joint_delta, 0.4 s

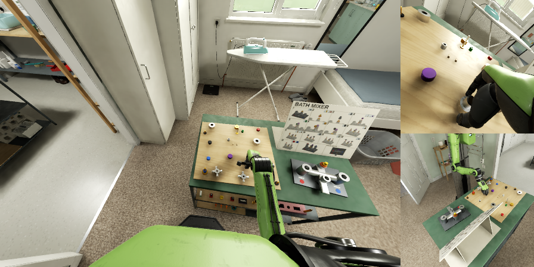R joints -2 10 104 -66 17, 474 -230 27, 0 0 -100, 97 -23 0, 24, tips 15 20 125, 15 74 125, 6 43 74, -10 40 66. Torso joints 786. Base. Camera 124 6 734, 60 5 -80, 9 -100 0

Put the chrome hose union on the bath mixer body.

R500500500500500490t500507500i500495500m499500500r500499499 B500500500
